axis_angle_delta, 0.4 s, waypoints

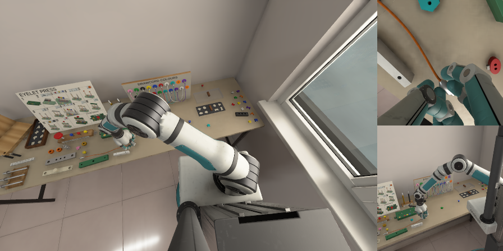R 340 549 40, 1 -1 -100, 15 -99 2, 25, tips 0 28 100, 15 -5 147, 11 13 146, -10 13 146, -16 -5 146. Base. Camera 7 186 837, 48 -4 -88, -8 -100 0

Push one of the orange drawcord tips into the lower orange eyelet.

position: -1.4 2.8 14.7; rotation: -0.14 -0.05 0.99 25.3; gripper: 1.0; thumb: 0.0 0.0 0.0; index: 0.0 0.0 0.0; middle: -1.1 -0.1 -0.4; ring: 1.1 -0.1 -0.4; little: 0.0 0.0 0.0
base: 0.0 0.0 0.0
